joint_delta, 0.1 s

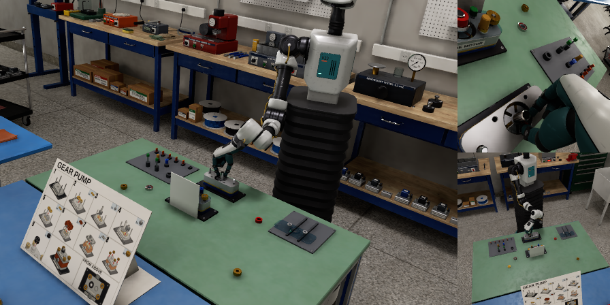R joints 19 2 80 -33 -96 82, 467 -340 73, 0 5 -100, 5 -100 -5, 5, tips 15 32 124, 15 61 126, 6 43 74, -10 40 66, -22 39 59. Torso joints 451. Base. Camera 2000 6 905, -89 -19 -43, -25 96 9

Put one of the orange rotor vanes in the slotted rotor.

R525502555494435461501t500500500i500501499m500500500r500500500l500500500 B500500500
